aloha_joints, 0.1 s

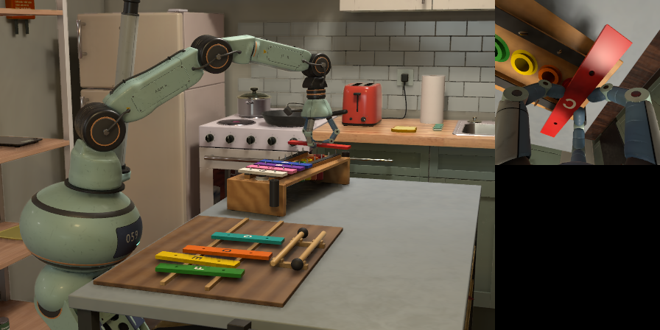R joints -44 47 50 -9 76 -34, 479 442 119, 5 -3 -100, 18 98 -2, 33, tips 0 -28 133, 18 13 131, -18 13 131. Torso joints 265. Base. Camera 987 -1745 483, -31 93 -19, 95 32 -1
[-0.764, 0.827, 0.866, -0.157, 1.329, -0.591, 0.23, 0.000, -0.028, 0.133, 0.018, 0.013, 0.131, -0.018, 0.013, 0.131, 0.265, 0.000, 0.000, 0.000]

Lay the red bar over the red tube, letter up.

[-0.764, 0.821, 0.899, -0.167, 1.291, -0.580, 0.13, 0.000, -0.021, 0.130, 0.016, 0.009, 0.129, -0.015, 0.009, 0.129, 0.265, 0.000, 0.000, 0.000]
